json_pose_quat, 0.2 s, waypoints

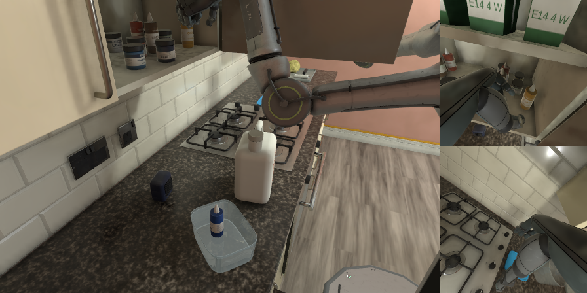R 688 -496 336, 0 0 -100, 100 0 0, 114, tips 18 -13 147, 25 124 148, 5 125 149, -15 125 145, -33 123 122. L 832 129 538, 34 -60 -72, -89 -45 -4, 34, tips 18 -20 148, 18 -92 149, 8 -52 89, -12 -48 79, -25 -46 71. Camera 405 900 624, 36 -78 -50, -91 -41 -1
{"right": {"position": [0.688, -0.496, 0.336], "rotation": [0.002, -0.707, -0.707, 0.001], "gripper": 0.114, "thumb": [0.018, -0.013, 0.147], "index": [0.025, 0.124, 0.148], "middle": [0.005, 0.125, 0.149], "ring": [-0.015, 0.125, 0.145], "little": [-0.033, 0.123, 0.122]}, "left": {"position": [0.832, 0.129, 0.538], "rotation": [0.178, 0.786, -0.494, 0.326], "gripper": 0.034, "thumb": [0.018, -0.020, 0.148], "index": [0.018, -0.092, 0.149], "middle": [0.008, -0.052, 0.089], "ring": [-0.012, -0.048, 0.079], "little": [-0.025, -0.046, 0.071]}}

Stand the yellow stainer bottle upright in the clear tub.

{"right": {"rotation": [0.001, -0.707, -0.708, 0.000]}, "left": {"position": [0.862, 0.112, 0.535], "rotation": [0.180, 0.785, -0.493, 0.329], "middle": [0.008, -0.052, 0.088]}}
